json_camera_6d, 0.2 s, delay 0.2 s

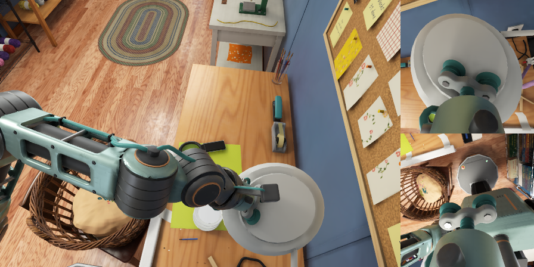R -299 282 269, -2 56 83, -14 82 -56, 40. L 118 141 496, 65 39 65, -40 91 -15, 40. Camera 1030, 2 -56 -83
{"right": {"position": [-0.299, 0.282, 0.269], "rotation": [0.990, 0.126, -0.059, -0.137, 0.816, -0.562], "gripper": 0.040}, "left": {"position": [0.118, 0.141, 0.496], "rotation": [0.648, 0.158, -0.745, -0.396, 0.905, -0.153], "gripper": 0.040}}

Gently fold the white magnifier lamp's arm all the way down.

{"right": {"position": [-0.299, 0.282, 0.268], "rotation": [0.990, 0.126, -0.059, -0.138, 0.816, -0.562], "gripper": 0.040}, "left": {"position": [0.121, 0.155, 0.559], "rotation": [0.669, 0.149, -0.729, -0.375, 0.914, -0.157], "gripper": 0.040}}
